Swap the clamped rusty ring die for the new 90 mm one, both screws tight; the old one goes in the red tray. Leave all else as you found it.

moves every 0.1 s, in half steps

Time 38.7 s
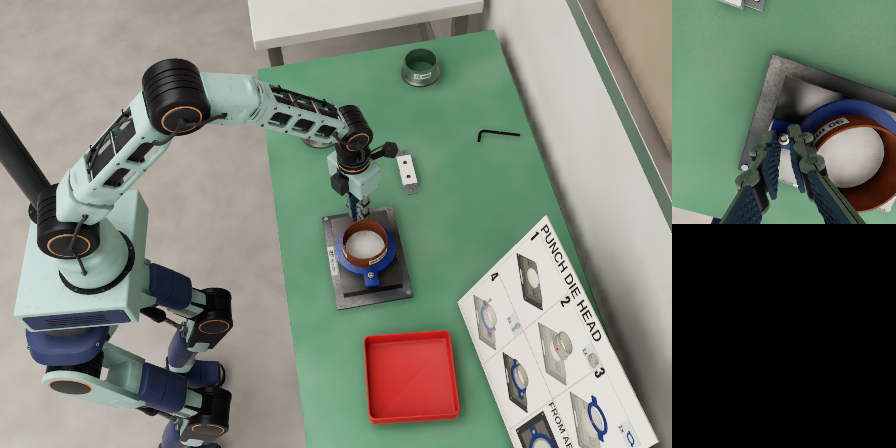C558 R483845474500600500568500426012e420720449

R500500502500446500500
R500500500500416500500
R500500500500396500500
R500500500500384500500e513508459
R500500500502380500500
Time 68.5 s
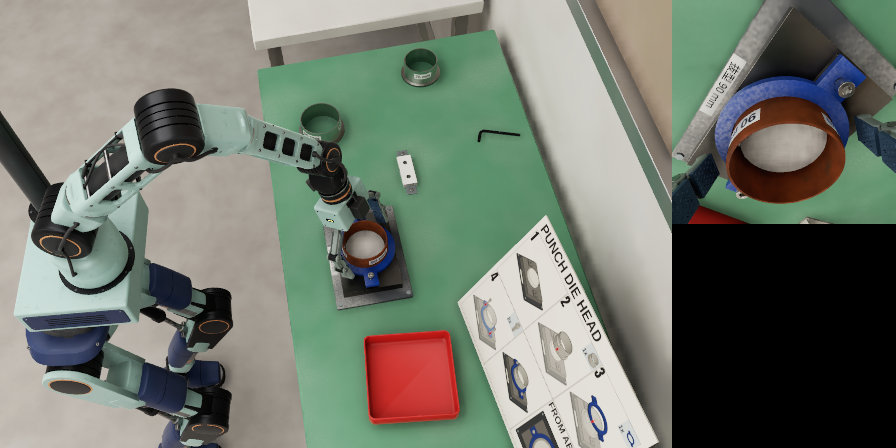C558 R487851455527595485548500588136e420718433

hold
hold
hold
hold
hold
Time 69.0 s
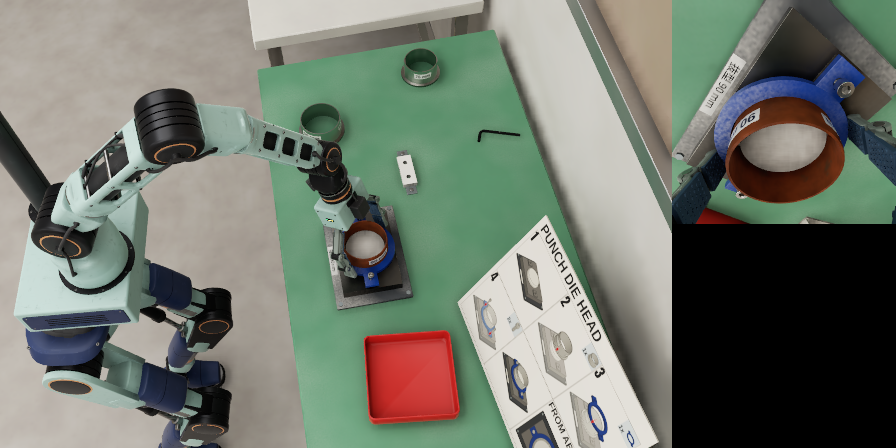C558 R487851455527595485548500588124e420718433

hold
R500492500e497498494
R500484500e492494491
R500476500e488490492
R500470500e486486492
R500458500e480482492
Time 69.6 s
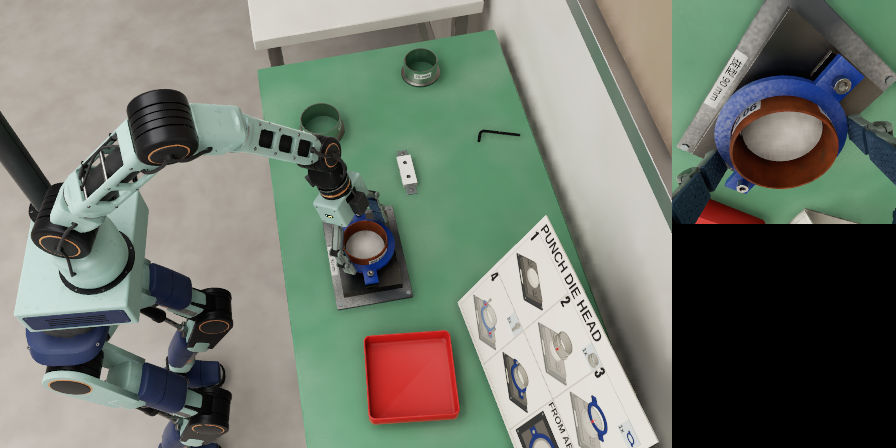C558 R487846455527595485548500588125e417716431

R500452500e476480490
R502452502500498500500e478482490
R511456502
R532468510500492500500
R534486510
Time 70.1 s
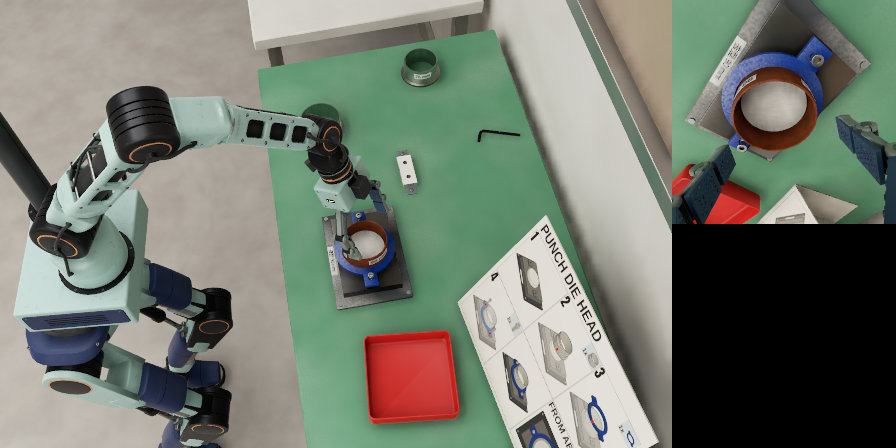C558 R490834456528595486545500589110e413712429

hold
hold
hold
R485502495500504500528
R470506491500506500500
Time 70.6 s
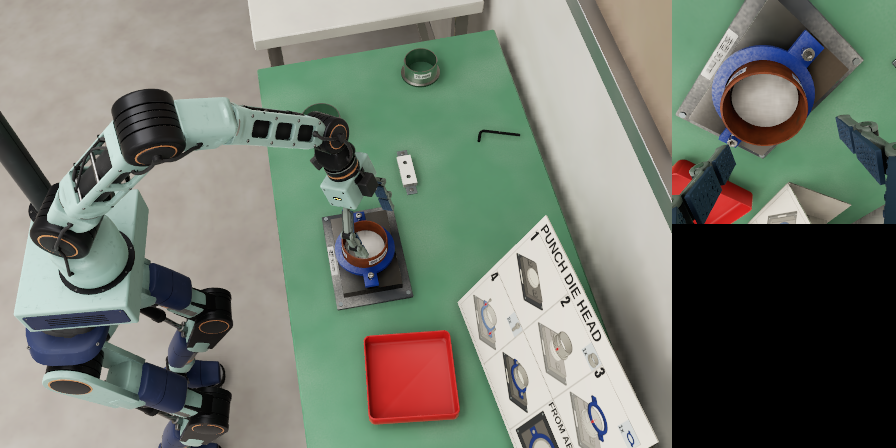C558 R491834456527595486545501589110e414713429

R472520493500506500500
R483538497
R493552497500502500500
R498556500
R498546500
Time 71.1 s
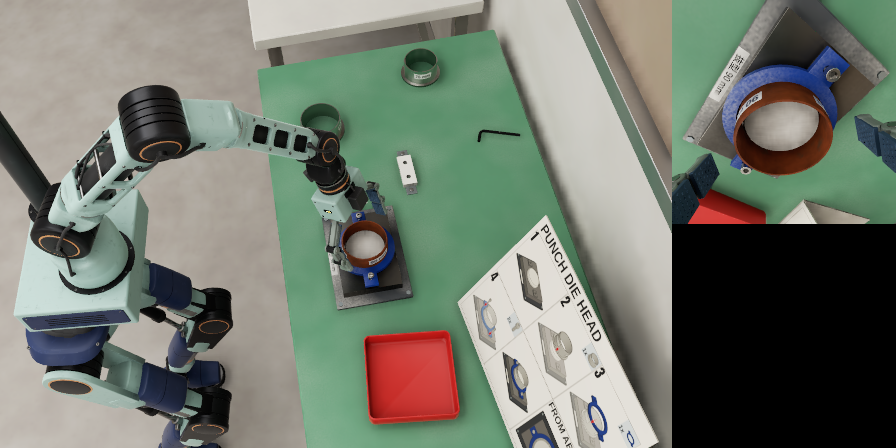C558 R486844455527595485548500588138e416715432

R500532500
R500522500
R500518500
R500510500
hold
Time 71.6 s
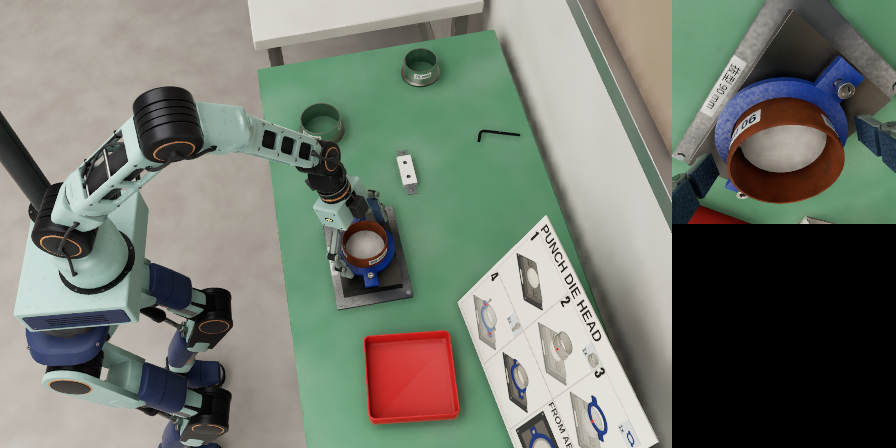C558 R486850455527595485548500588138e419718434

hold
R500500500500500500472
hold
hold
hold
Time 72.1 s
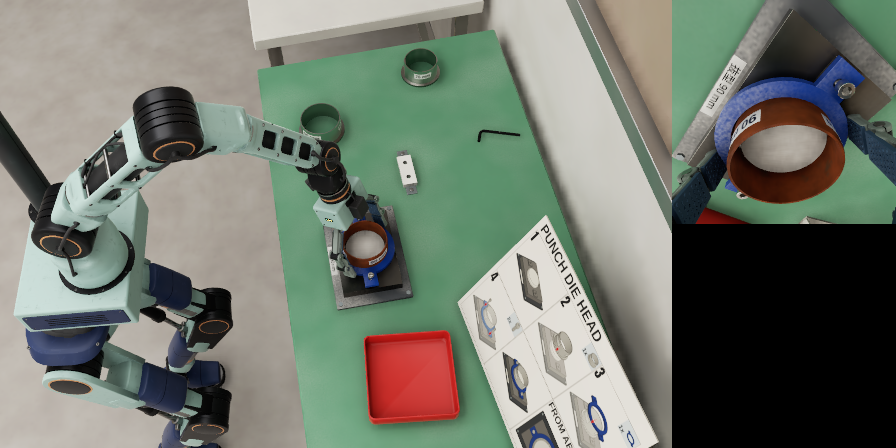C558 R486850455527595485548500588124e420718434

hold
hold
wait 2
R500498500
R500494500
R500490500e496496491
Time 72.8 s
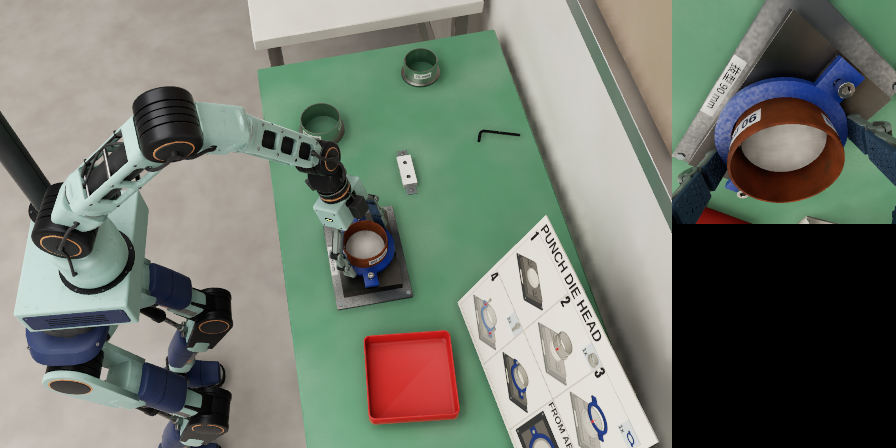C558 R486850455527595485548500588124e419718433

R500488500
R500488500
R500486500
R500500500
hold
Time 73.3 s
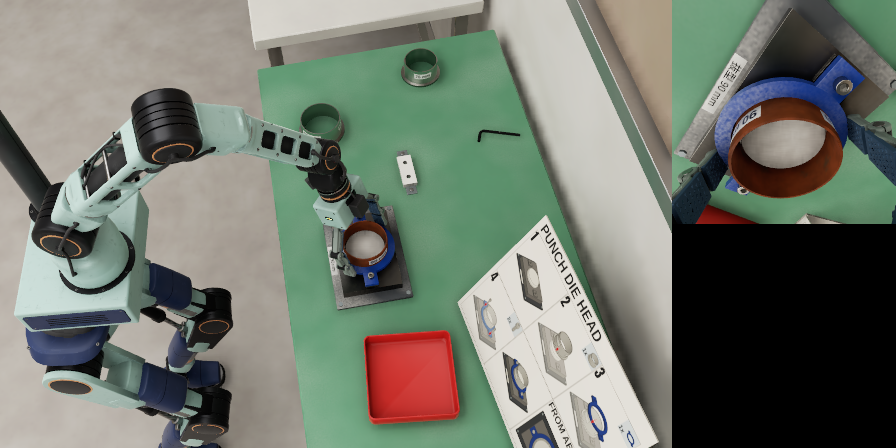C558 R487849455527595485548500588124e419717432

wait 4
R500496500
hold
R500494500
hold
hold
R500502500
